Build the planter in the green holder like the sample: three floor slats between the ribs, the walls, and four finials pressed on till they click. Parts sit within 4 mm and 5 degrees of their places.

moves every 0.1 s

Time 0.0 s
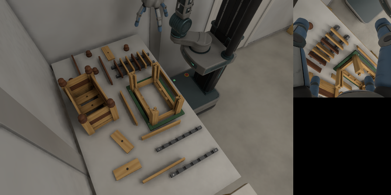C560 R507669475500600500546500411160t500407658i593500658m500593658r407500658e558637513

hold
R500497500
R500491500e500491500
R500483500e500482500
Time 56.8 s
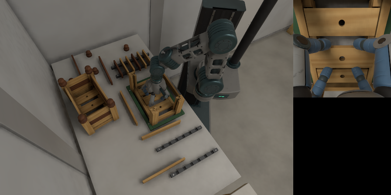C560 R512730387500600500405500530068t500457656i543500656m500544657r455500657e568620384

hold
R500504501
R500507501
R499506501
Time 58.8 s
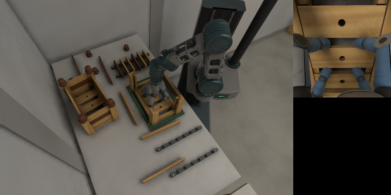C560 R512735388500600500405500530073t500454656i546500657m500547657r453500657e564621384

Rm500503500
Rt500498500
Ri501500500r499500500
Rm500501500
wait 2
R500490500
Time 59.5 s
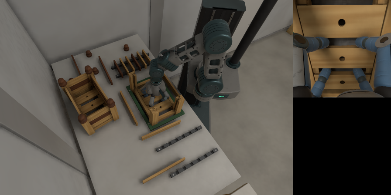C560 R512735388500600500405500530078t500452656i548500657m500549657r450500657e564621384

R499480499500499500500t500504502i495500501m500495501r506500501
R495470498500494500500t500510502i489500501m500489501r512500501
R488464496500486500500t500510501m500489500r512500500
R478466492500475500500t500512500i488500500m500488500r513500500
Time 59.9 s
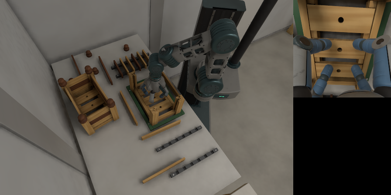C560 R510724387500600500402500520062t500460658i540500658m500541658r460500658e571620384

R470473489500465499500t500506498i493500498m500492498r508500498e486502498
R466482487500460499500t500515495i478500492m500478492r523500492
R466489487500459500500t500504500i496500500m500495500r504500500
R465494487500459500500t500499501i502500501m500501501r498500501
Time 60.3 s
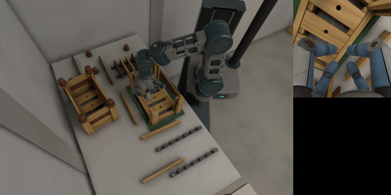C560 R498715382500600500404500474035t500472655i526500654m500526654r475500654e563621383

R466498487500460500500t500505499i493500498m500493498r508500498
R466503488500460500500t500498501i503500502m500503502r497500502
R467508488500460501500t500505499i492500498m500492498r508500498
R469517488499463501500t500496502i506500503m500506503r493500503
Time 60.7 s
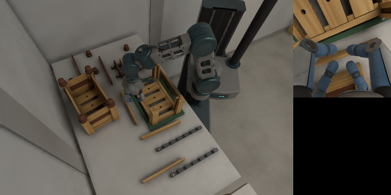C560 R484715377501600501435501424034t500473656i526500655m500525655r476500656e548624383

R473523489499469501500
R484525494500481501500
R494522498500492501500
R500513499
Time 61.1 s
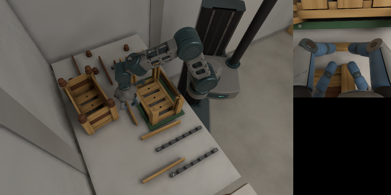C560 R475725373500600501469501405041t500470657i530500657m500530657r470500658e538628382

R500505500r499500500
hold
R500500500500500500500
hold
R500503499
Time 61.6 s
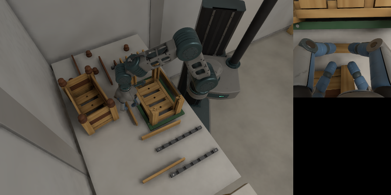C560 R475727373500600501469500405041t500470657i530500657m500530657r470500658e538628382

R501510499
R501516498
R500518499
R500517499
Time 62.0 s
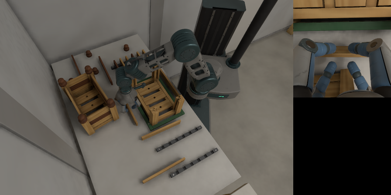C560 R475732372500600501469501405041t500470657i530500657m500530657r470500658e535629381

R501516500
R501511500
R500505500
R500501499
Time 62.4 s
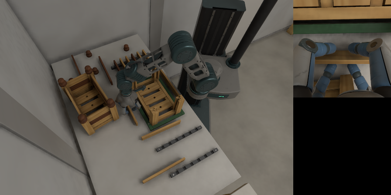C560 R475737372500600501469501405041t500470657i530500657m500530657r470500658e533631381

hold
Rt500505500i495500500m500495500r506500500
hold
Rt500505500i495500500m500495500r506500500
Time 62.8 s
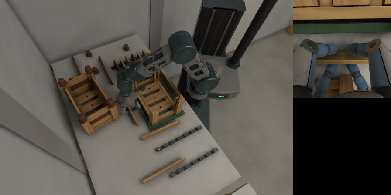C560 R475737372500600501469500405034t500474657i527500658m500527657r473500658e533631381

Rt500505500i495500500m500495500r506500500
Rt500505500i495500500m500495500r506500500
Rt500505500i495500500m500495500r506500500
Rt500505500i495500500m500495500r506500500
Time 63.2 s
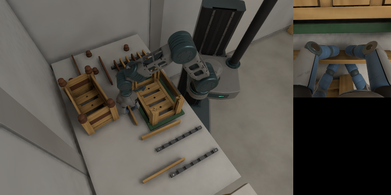C560 R475737372500600501469500405023t500479657i522500658m500521657r480500658e533631381

Rt500505500i495500500m500495500r506500500
Rt500500499i495500500m500495500r501500500
Rt500502499i498500499m500498499r503500498
Rt500511495i485500492m500485492r517500491
Rt500520489i472500482m500473482r531500481
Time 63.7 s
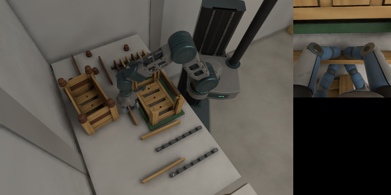C560 R475737372500600501469500405015t500483657i517500657m500517657r483500657e534631381

Rt500525484i464500474m500465474r538500473
Ri466500476m500466476r536500474
Rt500523486
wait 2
R500491500
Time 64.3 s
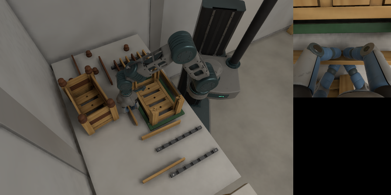C560 R475737372500600501469500405012t500484656i516500656m500516656r485500657e533631381

R500480500
R501469501
R502461501
R505451502
